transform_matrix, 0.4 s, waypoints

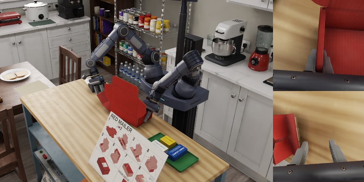R 522 -211 73, 0 48 -88, 19 -86 -47, 47. L 450 166 25, 56 3 -83, 17 -98 8, 9. Base. Camera 1497 1282 1075, -58 -66 -48, -76 65 2
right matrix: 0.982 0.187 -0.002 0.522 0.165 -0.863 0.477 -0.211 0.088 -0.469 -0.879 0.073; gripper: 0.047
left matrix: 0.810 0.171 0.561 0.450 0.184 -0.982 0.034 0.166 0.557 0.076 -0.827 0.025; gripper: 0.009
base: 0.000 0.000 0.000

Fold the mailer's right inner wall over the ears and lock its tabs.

right matrix: 0.982 0.187 -0.028 0.513 0.168 -0.795 0.583 -0.151 0.087 -0.577 -0.812 0.107; gripper: 0.048
left matrix: 0.804 0.170 0.569 0.452 0.138 -0.985 0.100 0.163 0.578 -0.002 -0.816 0.023; gripper: 0.000
